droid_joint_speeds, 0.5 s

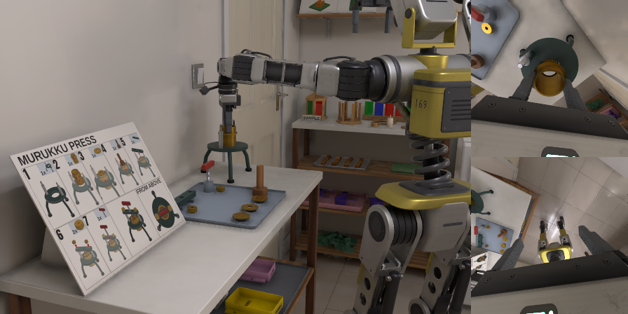R joints 152 5 -125 63 -26 103 -135, 401 -44 504, 0 0 -100, 0 -100 0, 110. L joints 97 51 -102 60 -83 87 -90, 541 418 173, 0 0 -100, 99 -14 0, 56. Torso joints 468. Base. Camera -1138 888 486, 93 -28 -23, -29 -96 0

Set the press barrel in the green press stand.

[0.00, 0.00, 0.00, 0.00, 0.00, 0.00, 0.00, 0.00, -0.15, -0.01, -0.01, -0.01, -0.02, -0.15, 0.00, 0.59, 0.000, 0.000, 0.000, 0.000]
